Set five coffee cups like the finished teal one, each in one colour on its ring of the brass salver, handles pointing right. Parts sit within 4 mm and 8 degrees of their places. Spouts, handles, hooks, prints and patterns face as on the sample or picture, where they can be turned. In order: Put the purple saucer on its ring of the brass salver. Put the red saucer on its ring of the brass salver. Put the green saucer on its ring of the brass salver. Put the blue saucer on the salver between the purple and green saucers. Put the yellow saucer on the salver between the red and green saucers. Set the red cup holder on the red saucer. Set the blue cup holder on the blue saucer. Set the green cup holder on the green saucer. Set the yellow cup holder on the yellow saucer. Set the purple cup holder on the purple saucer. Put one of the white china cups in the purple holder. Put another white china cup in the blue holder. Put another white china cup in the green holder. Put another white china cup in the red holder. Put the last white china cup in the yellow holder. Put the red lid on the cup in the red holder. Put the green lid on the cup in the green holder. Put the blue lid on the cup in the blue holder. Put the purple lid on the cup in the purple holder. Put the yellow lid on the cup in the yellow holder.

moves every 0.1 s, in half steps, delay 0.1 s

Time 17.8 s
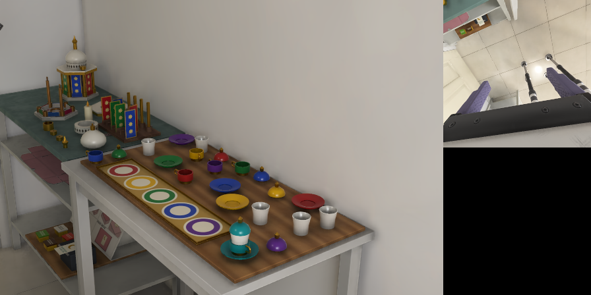C521 R321618691501600500547500412110e234586681

hold
B501499500
B505495501
B511490503
B517485504
B522480505
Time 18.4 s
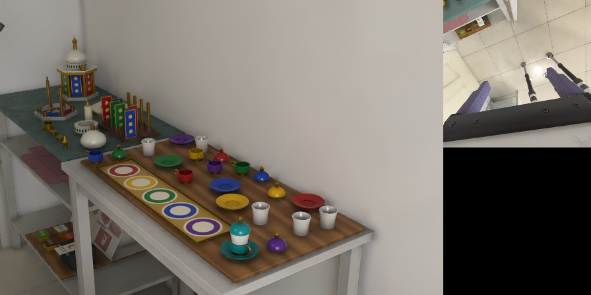C521 R323618690501600500547500412110e237586680

B526475506
B530471507
B534468508
B538465509
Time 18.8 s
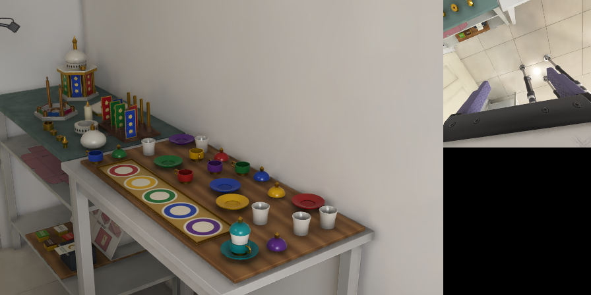C521 R336618688501600500549500413110e250586676

B540463510
B543461510
B544459510
B545458511
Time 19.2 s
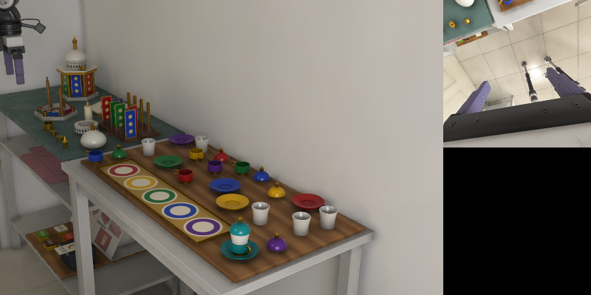C521 R356618685501600500551500414110e270586670

B546457511
B546458511
B545459510
B543460510
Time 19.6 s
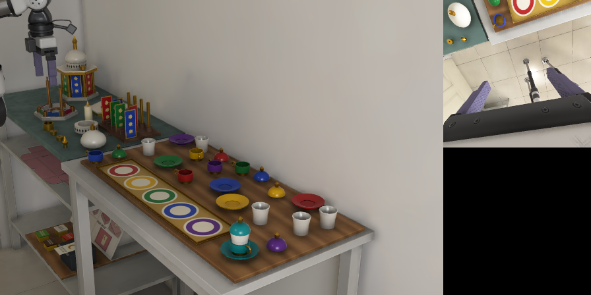C521 R379618682501600500554500416110e294586665

B541462510
B538465509
B535468508
B531471507
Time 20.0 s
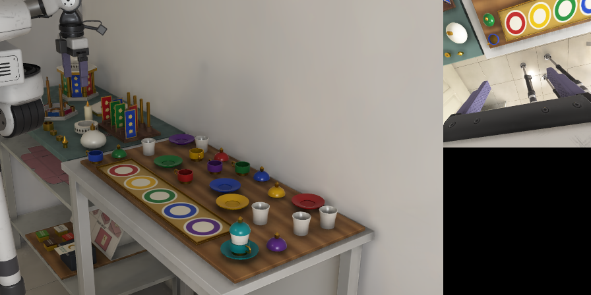C521 R400618680500600500557500418110e315586660

B526475506
B521479505
B517484504
B512489503
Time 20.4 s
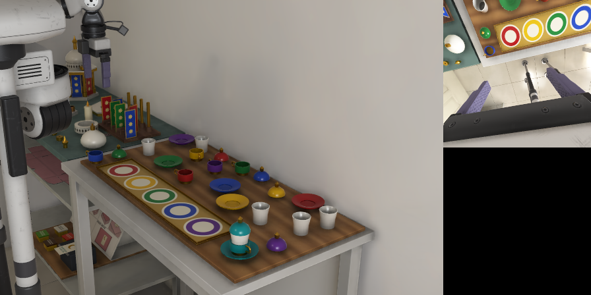C521 R414618679500600500558500419110e330586657

B507494502
hold
hold
hold
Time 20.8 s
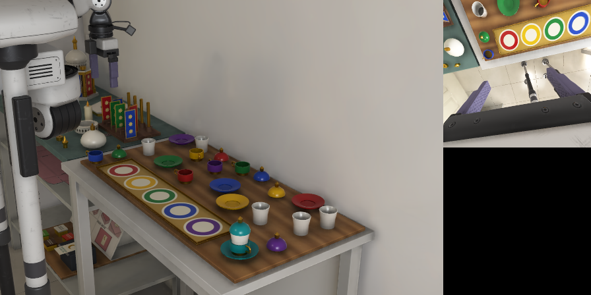C521 R418618679500600500559500419110e334586657

hold
hold
R508496513500498500500
R519492529499496502500
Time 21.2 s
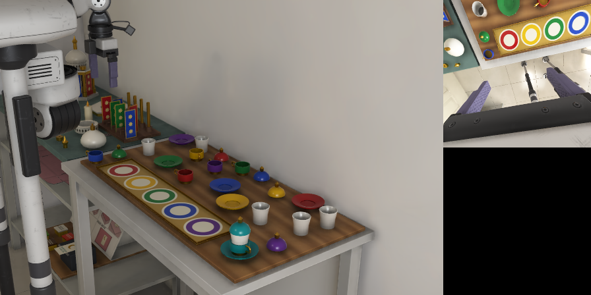C521 R418618679501600500559500419110e334586657

R533488549499494502500
R545486570500492500494e550478540
R554488585501488498500e561476545
R559492591503486500500e569498558
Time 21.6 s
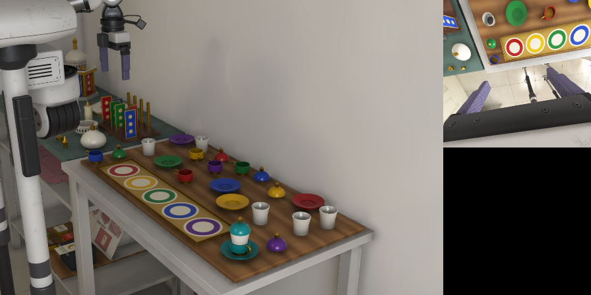C521 R426615691500600499563499422110e342583663

R563494594502484501500e576516566
R563498594500484500500
R563500594501482498500
R560500594503482500500
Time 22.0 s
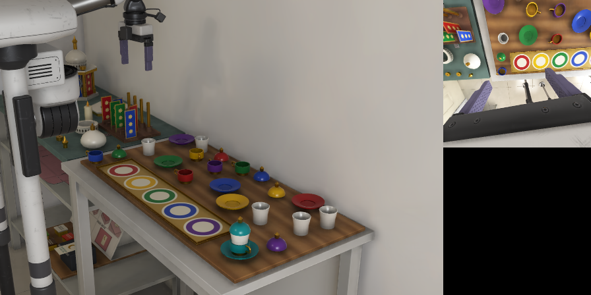C521 R440615711500600499572499430104e358583676

R561502595503484500500
R561508595503484500500
R561522592503484500500
R557536587503484500500
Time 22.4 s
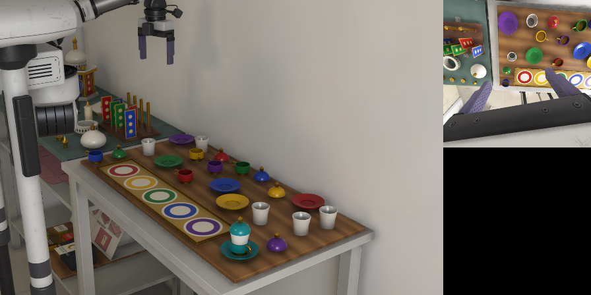C521 R453616731500600499580500440104e377583684

R552554581501486498500e582518521
R548568573501490498500e574526517
R539584561503492500500e561538518
R532596551502492501500
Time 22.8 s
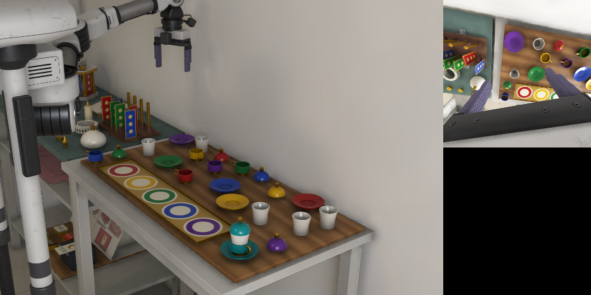C521 R464628748500600499585499448104e395588689

R526604539
R520608530501498498500
R513610520501498498500
R508608513
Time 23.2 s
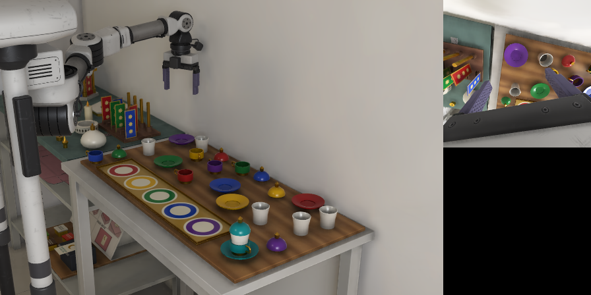C521 R469650756500600499587500451104e404599692

R507604508e500558507
R505592504e496556505
R502570501
R500544500
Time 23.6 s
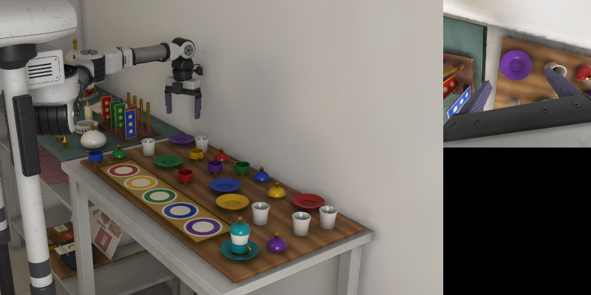C521 R470672757500600499587500451104e405611694

R500522500
hold
hold
hold
R495510496
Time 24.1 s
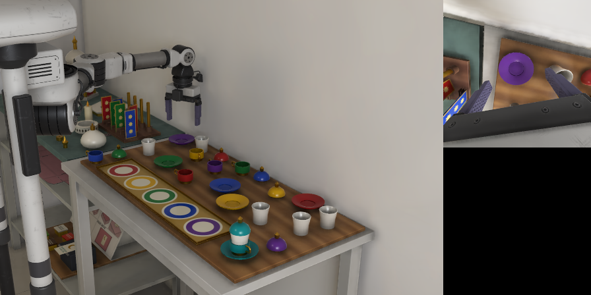C521 R470676757500600500587500451104e405615694

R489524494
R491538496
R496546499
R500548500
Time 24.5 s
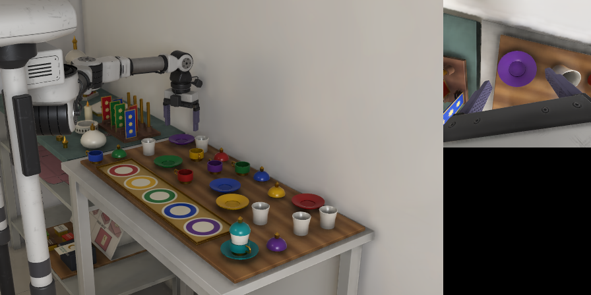C521 R468682756500600500587500451104e402617694

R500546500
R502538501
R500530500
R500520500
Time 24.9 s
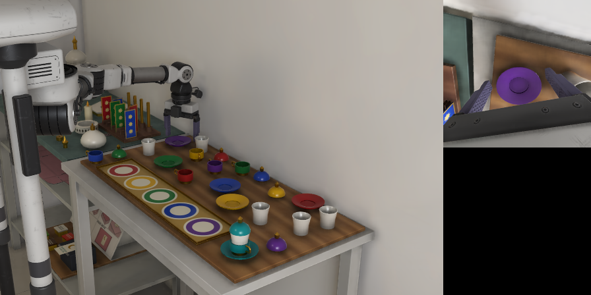C521 R468691756500600500587500451104e403622694

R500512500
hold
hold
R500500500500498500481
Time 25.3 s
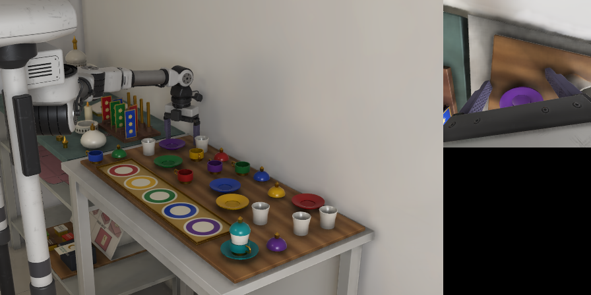C521 R468693756500600500587500451104e403623694

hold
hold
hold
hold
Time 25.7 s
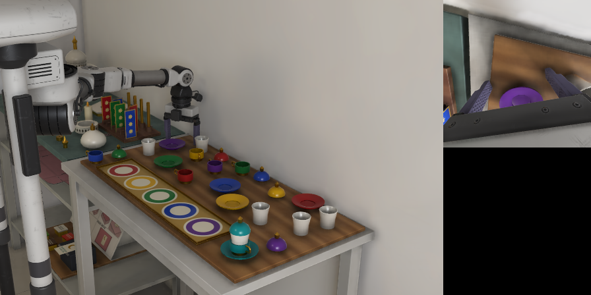C521 R468693756500600500588500452098e403623694

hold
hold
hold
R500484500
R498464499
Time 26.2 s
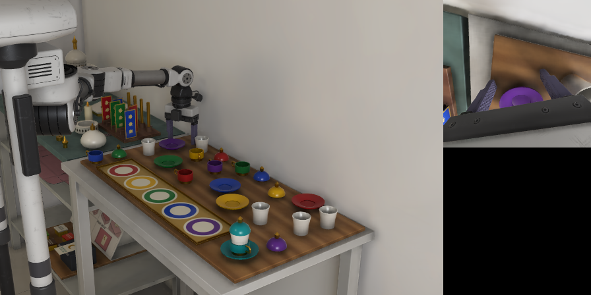C521 R468693756500600500588500452085e403623694

R493442492
R487434480500500500519
R477452463
R468476452
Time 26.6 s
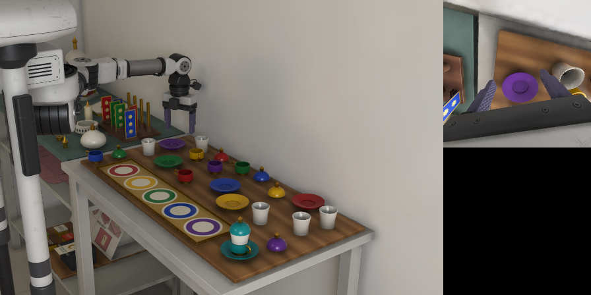C521 R466681753500600500588500452085e399617694

R471494456
R479504465
R488506479
hold
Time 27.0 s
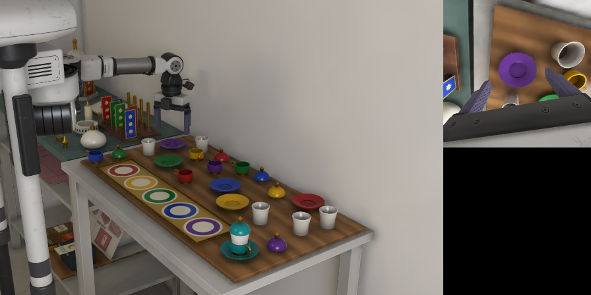C521 R461680745500600500588500452104e387615693

hold
hold
R502514501
R502528501
R502540501
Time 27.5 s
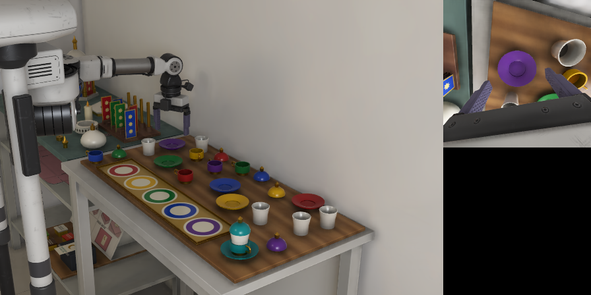C521 R461681744500600500588500452104e386615693

R502544501
R500542500
R500534500
R500522500
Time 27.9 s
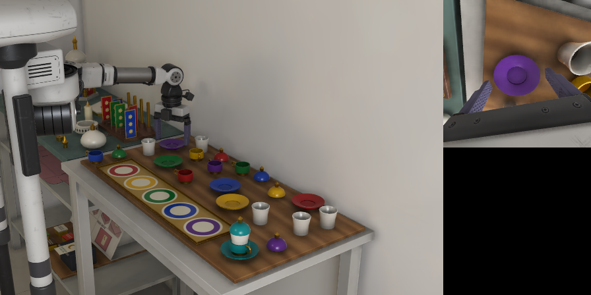C521 R461690745500600500588500452104e387620693

R500512500
R500506500
hold
hold
